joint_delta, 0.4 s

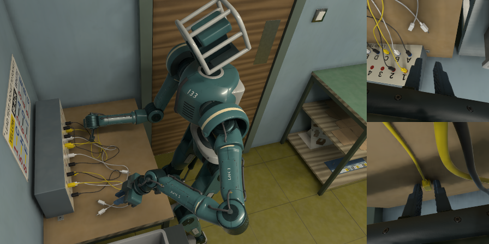R joints 25 -5 2 70 -48 -100 92, 476 -340 17, -11 -66 -74, 99 -14 -2, 22. L joints 63 73 -86 129 36 -48 54, 452 233 164, 63 -23 -74, 34 94 -1, 22. Torso joints 461. Base. Camera 482 843 1176, -28 -65 -70, -94 32 8

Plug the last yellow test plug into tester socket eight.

R499500502497505507500478 L500500500500500500500500 B500500500
